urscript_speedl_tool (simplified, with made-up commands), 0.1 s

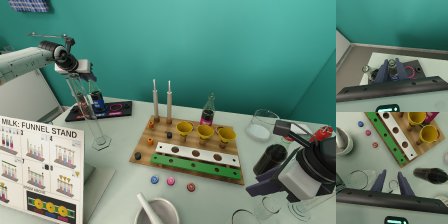R 250 402 181, -15 96 22, 81 0 58, 42. L -404 313 681, -6 70 71, 100 0 8, 26. Base. Head 12 38. Camera 524, 0 62 79, 100 0 0

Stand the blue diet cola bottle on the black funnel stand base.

right: speedl(in_tool([0.000, 0.000, 0.000, 0.00, 0.00, 0.00]), a=5)
right: rq_move(171)
left: speedl(in_tool([-0.007, 0.008, 0.011, 0.00, 0.00, 0.00]), a=5)
left: rq_move(163)
set_base([0.000, 0.000, 0.00])
set_head([0.00, 0.00])
